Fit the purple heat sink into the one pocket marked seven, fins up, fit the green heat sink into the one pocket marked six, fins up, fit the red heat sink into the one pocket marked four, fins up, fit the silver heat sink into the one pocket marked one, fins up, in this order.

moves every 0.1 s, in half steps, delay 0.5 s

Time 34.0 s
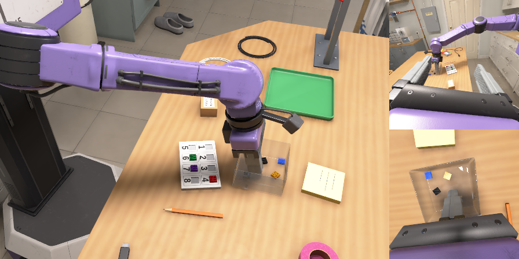C545 R535652372525597493475500403000e439582368 L507585471481507402407532520094e452593577

R484504484
R491506491
hold
hold
hold
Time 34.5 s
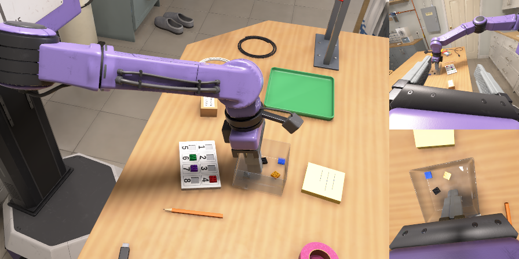C545 R534652370525597493475500403022e438581366 L507586471481507402407532520094e452593577

hold
hold
R500506500500498500500
R500510502
R500512502
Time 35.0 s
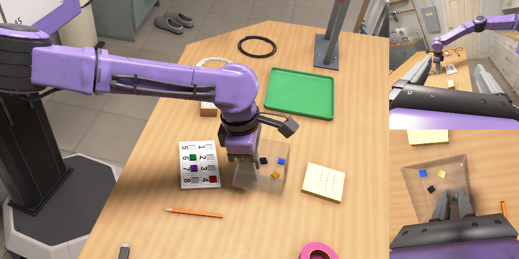C545 R533653369525597493475500403022e438581364 L507586471481507402407532520094e452593577

R500508500
hold
hold
R500500500
hold
hold
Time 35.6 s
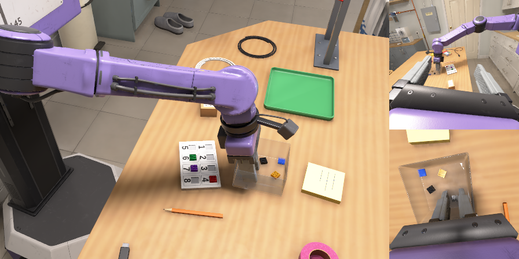C545 R533654370525597493476500403022e438582365 L507586471481507402407532520094e452593577

R500500500502498500488
hold
R500500498500500500500
R500500498500500500496
R500500500500500500496
R500500500500500500504
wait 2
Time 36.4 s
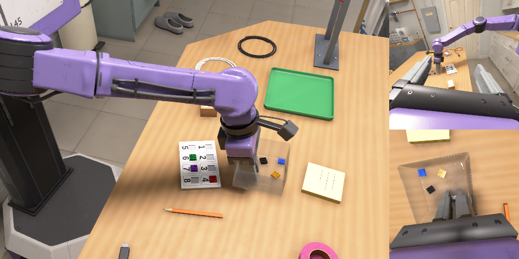C545 R533655370525597494476500403013e438582364 L507586471481507402407532520094e452593577

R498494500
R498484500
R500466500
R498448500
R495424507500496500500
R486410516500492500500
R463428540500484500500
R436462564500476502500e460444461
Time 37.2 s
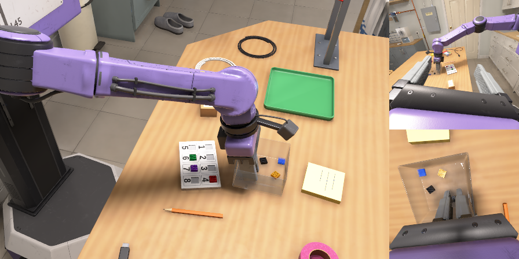C545 R533653369525597494476500403013e437581364 L507586471481507402407532520094e452593577

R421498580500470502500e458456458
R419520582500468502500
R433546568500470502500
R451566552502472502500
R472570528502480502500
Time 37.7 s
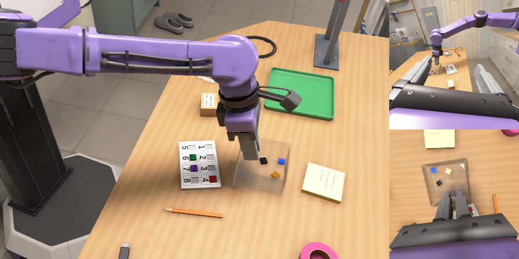C545 R529638374526596495482500402013e432570359 L507586471481507402407532520094e452593577

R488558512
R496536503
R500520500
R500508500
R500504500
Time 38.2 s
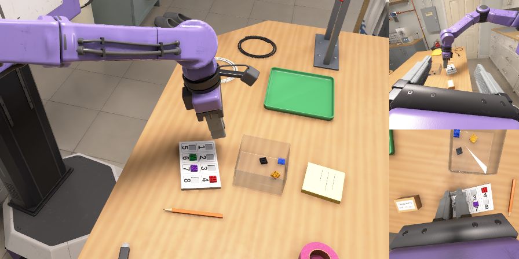C545 R514645389526597501505500400013e428569353 L507586471481507402407532520094e452593577

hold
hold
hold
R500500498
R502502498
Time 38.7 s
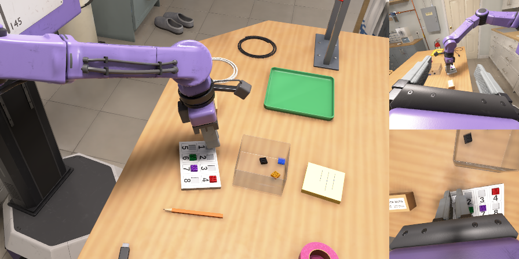C545 R514652390526597502507500400013e428571353 L507586471481507402407532520094e452593577

R501504496
R502506498
R500506500
R500506500
R500506500
R500506500
R500506500
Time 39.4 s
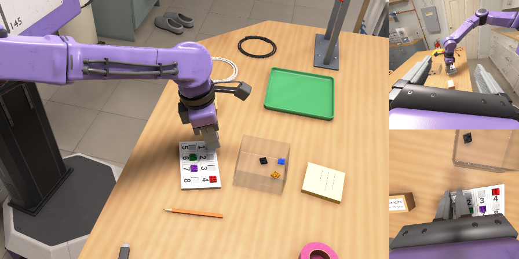C545 R514652389526597502507500400013e428572353 L507586471481507402407532520094e452593577

hold
hold
hold
R500500500
hold
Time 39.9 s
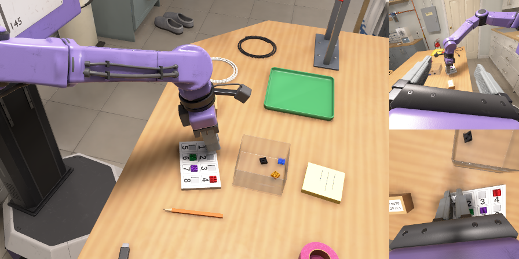C545 R514654389526597502507500400013e429572353 L507586471481507402407532520094e452593577

hold
hold
R500500500500500500510
R500500500500500500509
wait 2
R500498500
R500492500
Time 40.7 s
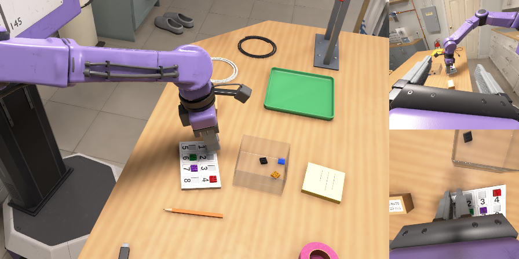C545 R514654389526597502507500400013e429572353 L507586471481507402407532520094e452593577

R498482500500500498500
R498466498499500494500
R493448495500500486500
R480432489503500475500
R462426477503500467500
R441436468503500461500
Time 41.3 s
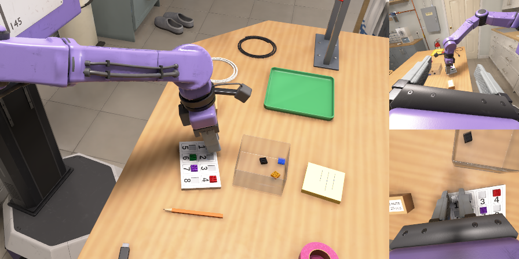C545 R514652389526597502507500400022e429572353 L507586471481507402407532520094e452593577

R428450460502500459500
R419462457504500459500
R419468455504500459500
R419472455505500461500
R426474460503500465500
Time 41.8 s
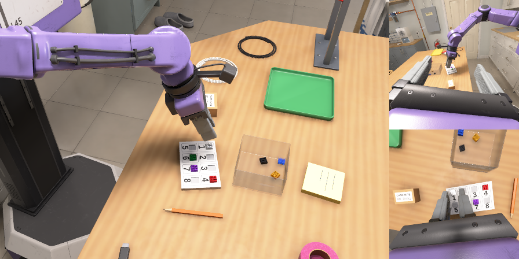C545 R508639386544590503507500400022e415564343 L507586471481507402407532520094e452593577

R436478465502500469500
R450484473501500476500
R465488481501500482500
R478492487501500490500
R489496494
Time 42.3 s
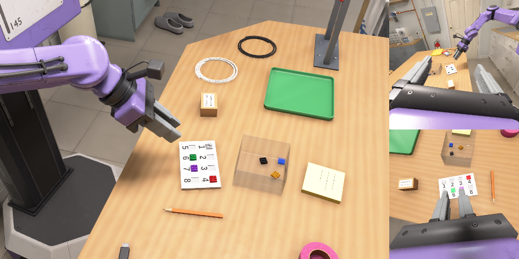C545 R491631376570571505507500400022e385569328 L507586471481507402407532520094e452593577

hold
hold
hold
hold
hold
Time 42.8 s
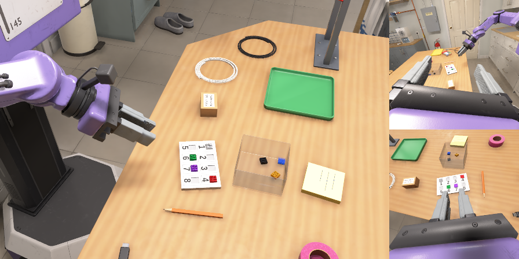C545 R483628372579561506507500400022e369577326 L507586471481507402407532520094e452593577

hold
hold
hold
hold
hold
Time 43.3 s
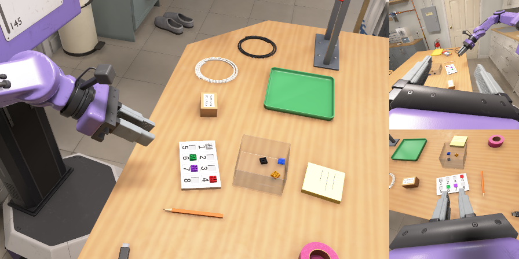C545 R482628372579562506507500400022e369577326 L507586471481507402407532520094e452593577

hold
hold
hold
hold
hold
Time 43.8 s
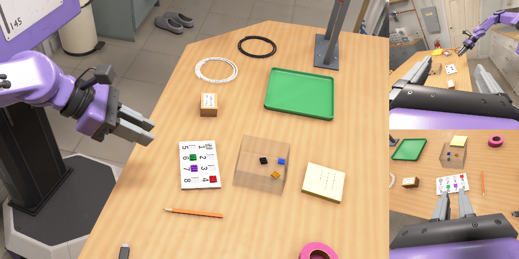C545 R482628372578562506507500400022e369577326 L507586471481507402407532520094e452593577

done
